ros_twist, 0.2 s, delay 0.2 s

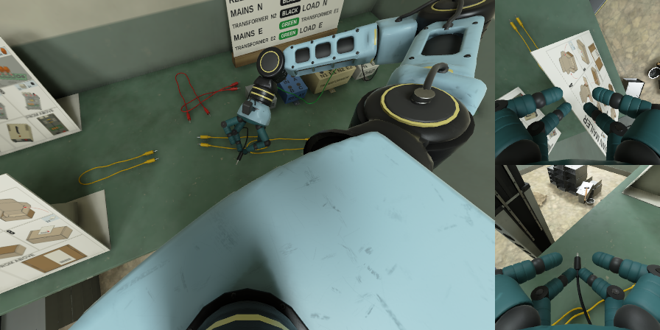R 286 -174 132, -31 73 -61, 92 38 -1, 33, tips 19 -24 109, 19 24 109, -19 9 129, -19 -9 129. L 460 331 328, -1 0 -100, -67 74 0, 32, tips 19 24 109, 19 -24 109, -19 -17 131, -19 17 131. Base. Head -40 68. Camera 97 -37 591, 29 -25 -93, -64 -76 0

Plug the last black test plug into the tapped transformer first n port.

right_twist: {linear: {x: 0.054, y: -0.216, z: -0.002}, angular: {x: -0.83, y: 0.01, z: -0.93}}
right_gripper: {position: 0.033}
right_thumb: {thumb_x: 0.000, thumb_y: 0.000, thumb_z: 0.000}
right_index: {index_x: 0.000, index_y: 0.000, index_z: 0.000}
right_middle: {middle_x: 0.000, middle_y: 0.000, middle_z: 0.000}
right_ring: {ring_x: 0.000, ring_y: 0.000, ring_z: 0.000}
left_twist: {linear: {x: 0.000, y: 0.000, z: 0.000}, angular: {x: 0.00, y: 0.00, z: 0.00}}
left_gripper: {position: 0.032}
left_thumb: {thumb_x: 0.000, thumb_y: 0.000, thumb_z: 0.000}
left_index: {index_x: 0.000, index_y: 0.000, index_z: 0.000}
left_middle: {middle_x: 0.000, middle_y: 0.000, middle_z: 0.000}
left_ring: {ring_x: 0.000, ring_y: 0.000, ring_z: 0.000}
cmd_vel: {linear: {x: 0.000, y: 0.000}, angular: {z: 0.00}}
head: {pan: 0.00, tilt: 0.00}
